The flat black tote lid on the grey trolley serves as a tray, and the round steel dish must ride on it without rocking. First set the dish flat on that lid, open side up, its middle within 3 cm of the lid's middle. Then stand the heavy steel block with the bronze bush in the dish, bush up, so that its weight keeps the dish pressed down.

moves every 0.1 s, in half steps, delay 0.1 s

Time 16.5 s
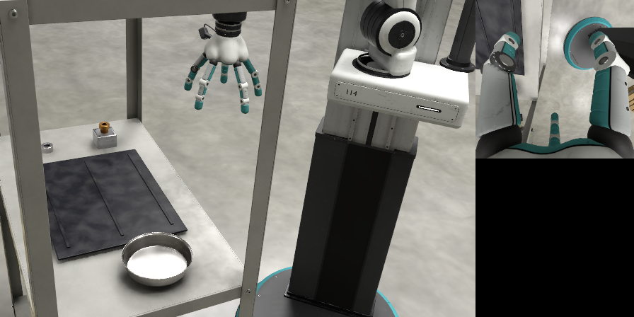C532 R501649568500600500595500468158t500410647i585472647m553573647r447573647l415472647e577521586

hold
R502502500
R502514500e500514500
R500528500e502530500
R500540500e500542500
R500548500e496544499
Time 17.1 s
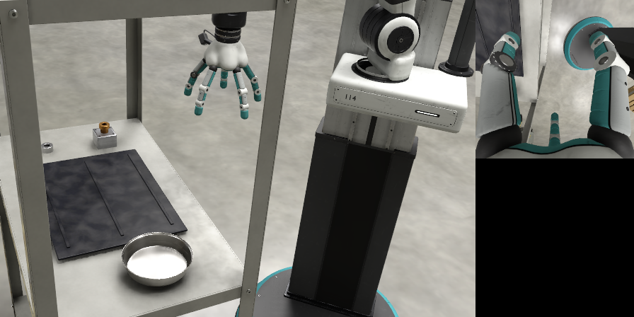C532 R501654568500600500595500468158t500410647i585472647m553573647r447573647l415472647e577524586

R502552500e494544499
R500546500e498542500
R500538500e502542500
R502540500e502542500
R502540500e500542500
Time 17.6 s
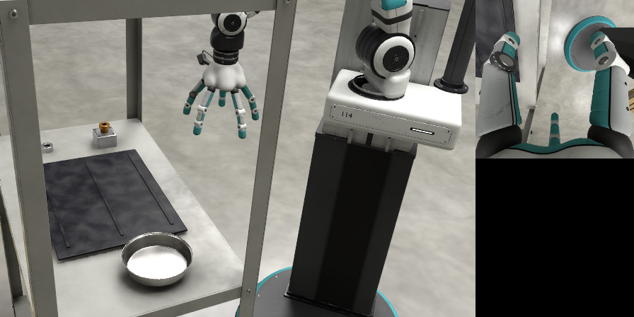C532 R501667568500600500595500468158t500410647i585472647m553573647r447573647l415472647e576536585

R500540500e500540500
R500538502e500540500
R500538502e500540500
R502538500e502540500
R502532500e506540501
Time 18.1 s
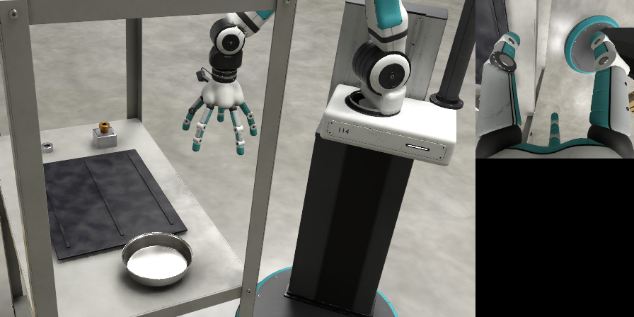C532 R501678568500600500595500468158t500410647i585472647m553573647r447573647l415472647e576548585

R500518500e510530502
hold
hold
hold
R502502500
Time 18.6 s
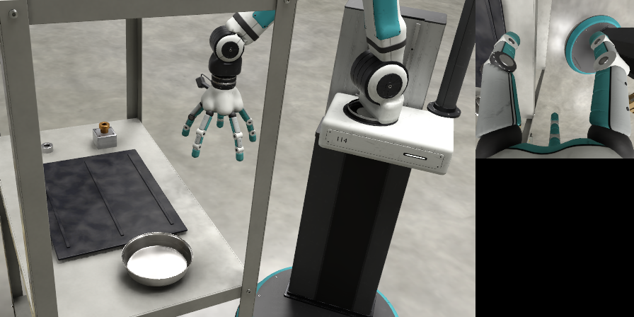C532 R501681568500600500595500468158t500410647i585472647m553573647r447573647l415472647e577554586

hold
R499502496
R496504483
R488506463
R478512438
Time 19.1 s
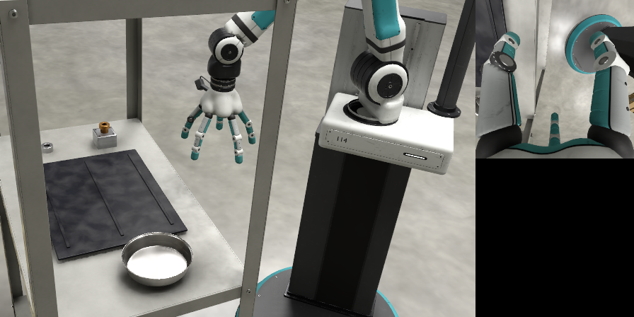C532 R500682565500600500595500468158t500410647i585472647m553573647r447573647l415472647e576554585

R470516418
R467520405
R466520399
R466520399
R464520398
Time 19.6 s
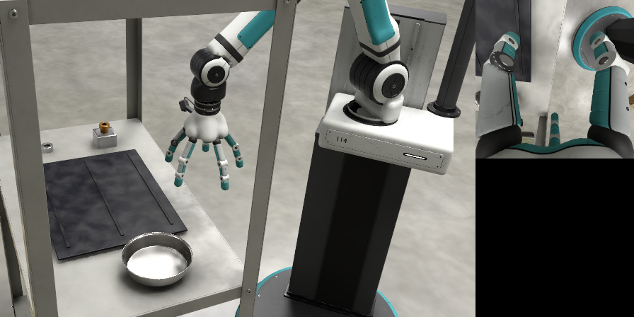C532 R492687541500600501595500468158t500410647i585472647m553573647r447573647l415472647e564559575

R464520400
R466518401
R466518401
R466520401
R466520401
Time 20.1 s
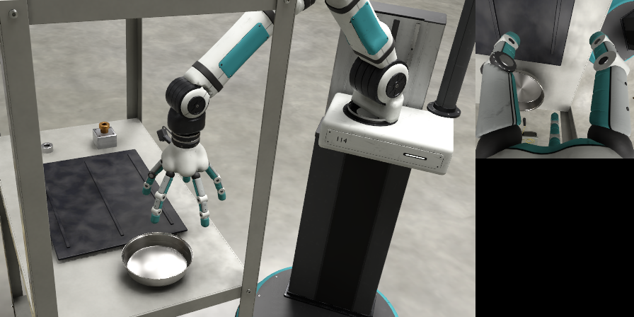C532 R482693512500600501595500468158t500410647i585472647m553573647r447573647l415472647e552570560

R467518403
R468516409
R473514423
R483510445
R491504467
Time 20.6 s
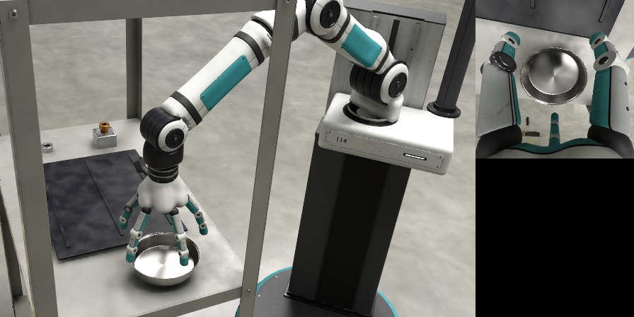C532 R474698488500600501595500468158t500410647i585472647m553573647r447573647l415472647e544587546

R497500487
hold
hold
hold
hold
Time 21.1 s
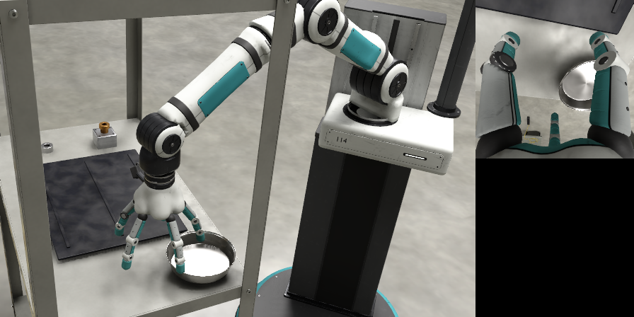C532 R473698485500600500595500468158t500410647i585472647m553573647r447573647l415472647e543590544

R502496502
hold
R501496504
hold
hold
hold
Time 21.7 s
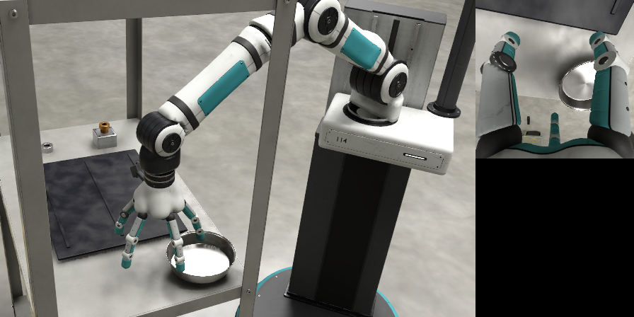C532 R473698485500600500595500468158t500410647i585472647m553573647r447573647l415472647e543590544

R516498503500498500500
R531498507498496500500
R551498511497496497500
R568496515497496497500
R579496515498496498500
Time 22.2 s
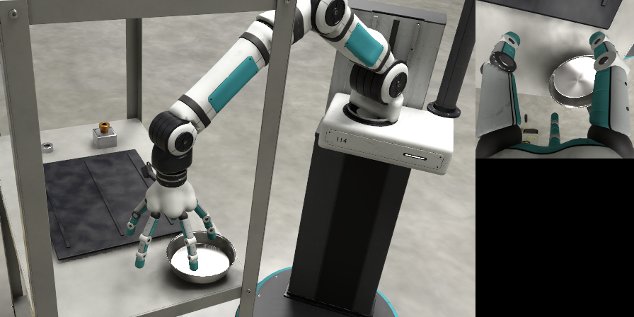C532 R481698487501600499596498471158t500410647i585472647m553573647r447573647l415472647e546585545

R575498514498496498500
R555504512
R533508507
R514514503
R505522503
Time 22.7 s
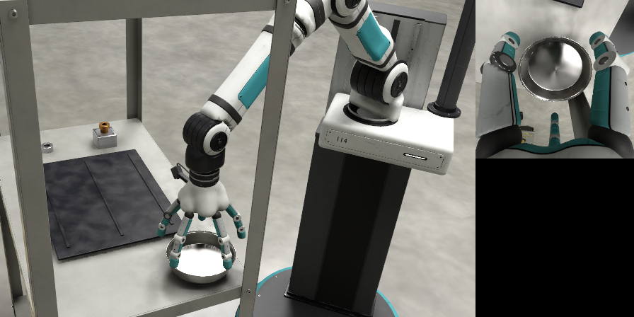C532 R495699489502600498596497473158t500410647i585472647m553573647r447573647l415472647e554577548

R502534502500498500500
R500542502
R500536502
R500524502
R502512502
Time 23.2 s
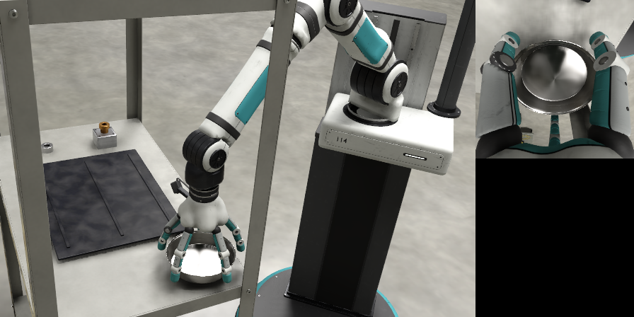C532 R495709489502600498596497474158t500410647i585472647m553573647r447573647l415472647e551581545

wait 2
Rt500502500i498501500m499499500r501499500l502501500
Rt500505500i495502500m497496500r503496500l505502500
Rt500508500i492502500m495493500r505493500l508502500
Rt500510500i491503500m494492500r506492500l509503500
Rt500509500i491503500m494492500r506492500l509503500
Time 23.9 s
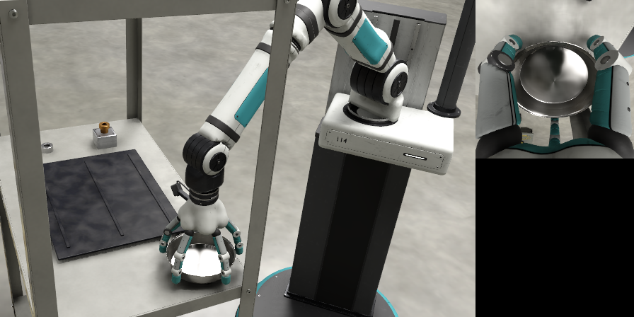C532 R495710490502600498596497474152t500416647i580474647m549568647r451568647l420474647e550581545

Rt500507500i496501500m497496500r502496500l505502500
Rt500494500i496501500m500500499r499501500l497499500
Rt500498501i496501501m497496501r503496501l505501501
Rt500506502i489504502m493489502r508488502l514504502
Rt500516503i484505502m489484502r513482502l522507502
Ri483506502m489485502r512483502
Rt500514502i482506501m489485501
Rt500513502i482505501r510484502
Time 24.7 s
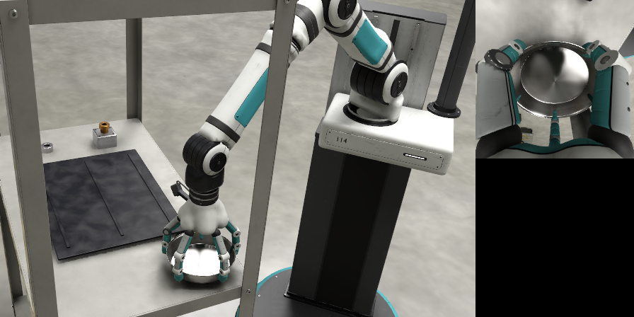C532 R495710490502600498596497474136t500421647i570477647m544560647r456561647l429476647e551581545

R502496502t500512502
R502492502
R497484503
R494476507
R489464512
R487454514
R487456512i483503501r510483502l518505502
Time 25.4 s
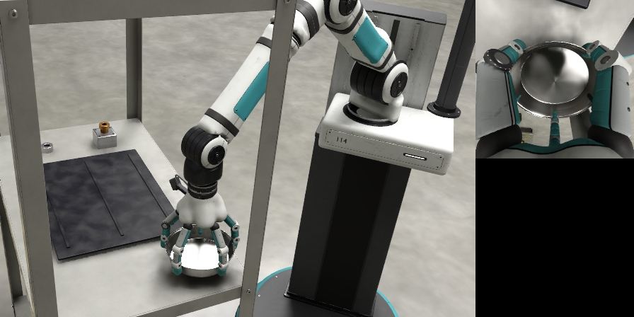C532 R494706491502600498596497473137t500420647i570477647m544560647r456561647l429476647e551579547

R494470509
R497484505
hold
hold
hold
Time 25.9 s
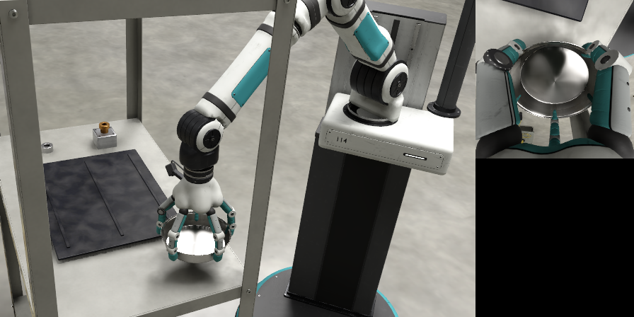C532 R492699493502600498596497474136t500420647i570477647m544560647r456561647l429476647e552577549

R492496510500502500500
R479496522500506500500i482502502m490484502
R459496538500510500500
R444496551500514500500
R431496563500516500500
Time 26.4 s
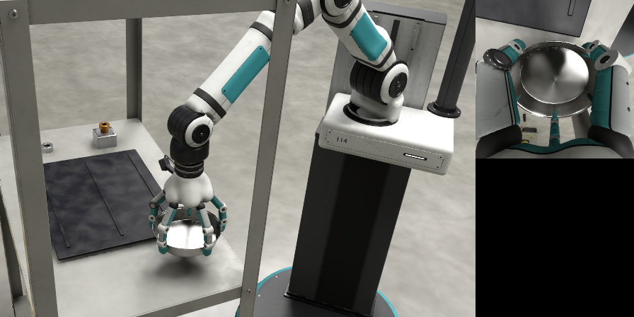C532 R485699498502600498595497468136t500420647i570476647m544560647r456560647l429476647e550577551

R426496568500518500500
R423496572500518500500i482503501r509484501
R423496572500516502500
R424496570500516502500
R426496570500518500500
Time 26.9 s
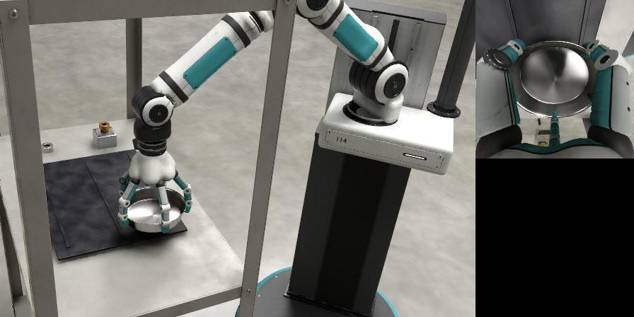C532 R464699517502600497588497453136t500420647i570476647m544559647r456560647l429476647e540582558

R424494570502518500500
R424494570502518502500i482502502r508484502l518504502
R426496570500516502500
R428498569500514502500
R431502563500510502500
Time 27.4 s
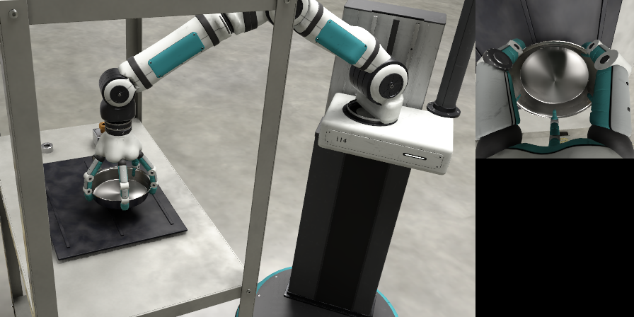C532 R443699536502600497580496440136t500420647i570476647m544559647r456560647l429475647e529590566

R441508555500506500500
R463516537
R484518517
R497508505
R502500502
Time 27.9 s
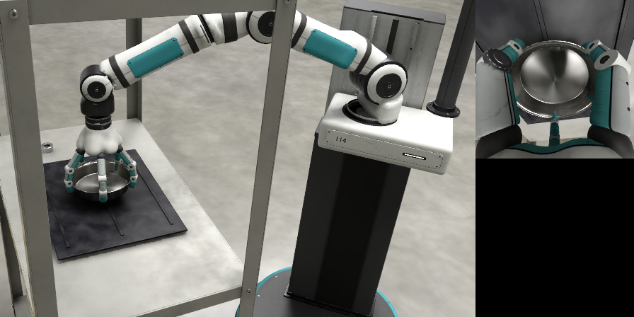C532 R431704546502600497577496436136t500419647i570476647m544559647r456560647l429475647e522601571

Ri481502501m491486501
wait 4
R504494501
hold
hold
hold
R502498500
R502502500i481501501m492486502r507485502l519505502
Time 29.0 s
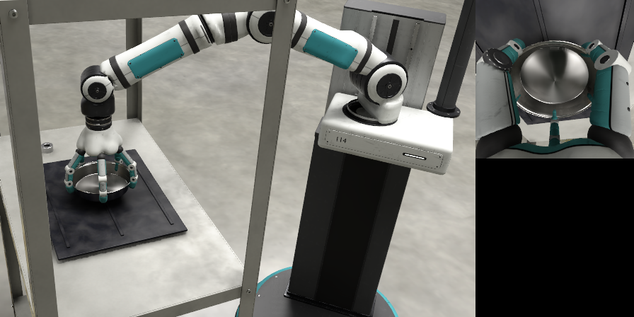C532 R431704546502600497577497437136t500419647i570476647m544559647r456560647l429475647e522601571

R504506501
R503506503
R502504502
R502504500t500510502i486501501m494489501r506488501l514504501
Rt500503501i495500501m498496501r502496501l505501501
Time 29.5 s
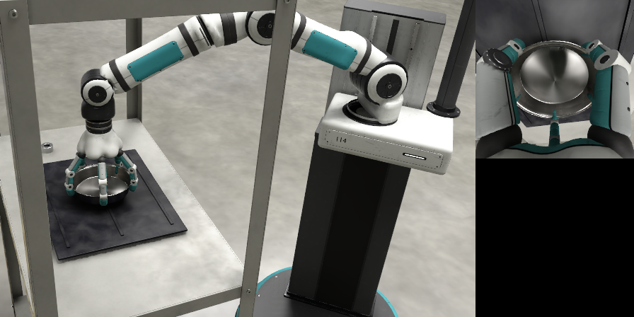C532 R431706546502600497577497437136t500419647i570476647m544559647r456560647l429475647e521603571

Rt500499500i500500501m500501500r499500500l500500501
Rr499501500l500500501
Ri500500501m500501500l500500501
Rt500500501
Rt500498500i501499500m502502500r499502500l499500500
Rt500495500i507498500m505507500r495506500l494499500
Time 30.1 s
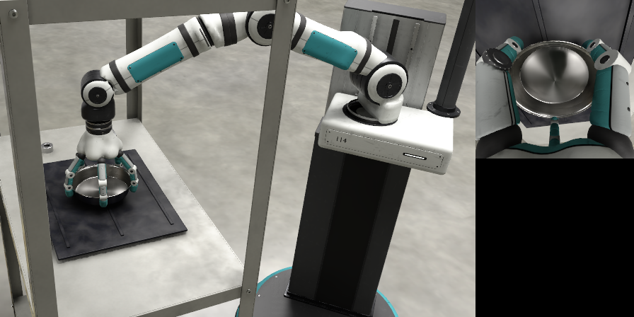C532 R431706546501600497577497437142t500416647i573475648m545562647r454562647l426474647e521603571

Ri509498499m506509500r494509500l492499499
Rt500498500i507499499m503505500r497505500
Rt500501500i502500499l498500500
Rt500502500
Rt500502500
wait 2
R502482502t500497500i503500500m502503500r498503500l497500500
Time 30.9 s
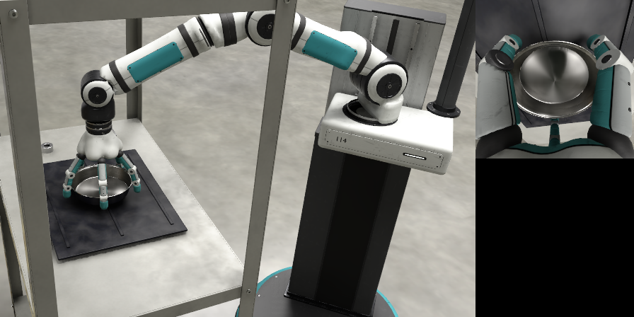C532 R431706546502600497577497436156t500414646i581473646m551569647r449569647l418473647e521603571

R502464502
R503442505500502502500
R501432513500504500500t500503500i497501500m499498500r501498500l502500500
R496442536502510500500t500507500i493502500m496495500r504495500l506501500
R491466561502514500500t500510500i491503500m495493500r505493500l508502500
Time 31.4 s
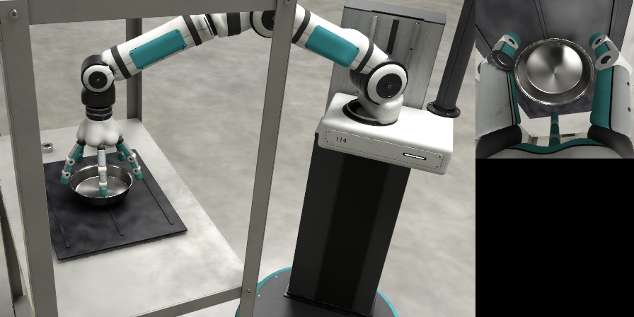C532 R431696547501600497576497435158t500412647i583473646m552572647r448572647l416473647e523597572

R488486585500516498500t500510500i491503500m494492500r506492500l509503500
R487496601502518500500t500508500i490503500m494492500r506492500l509503500
R485502607502518500500t500506500i490503500m494492500r506492500l510503500
R485502607502518500500t500505500i490503500m494492500r506492500l510503500
R485502607502518500500t500505500i490503500m494491500r506491500l510503500
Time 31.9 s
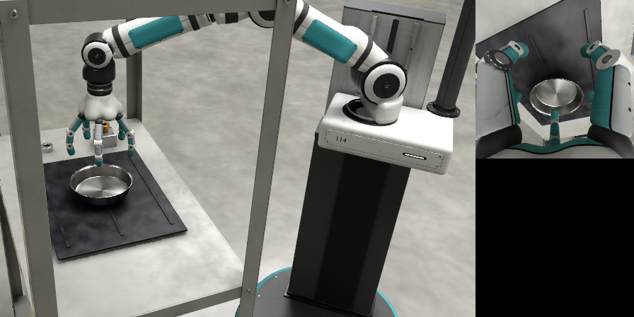C532 R427692570501600498565498424131t500426647i568478647m543559647r457559647l430477647e522596582

R486502605502518500500t500506500i495502500m494492500r506492500l510503500
R486502605502518500500t500507500i495502500m498497500r502497500l503501500
R486502605502518500500t500508500m498497500r502497500l504502500
R487502599502516500500t500499500i495502500m497497500r503497500l504502500
R488500587502514500500t500503500i488504499m492490499r507490499l512504499
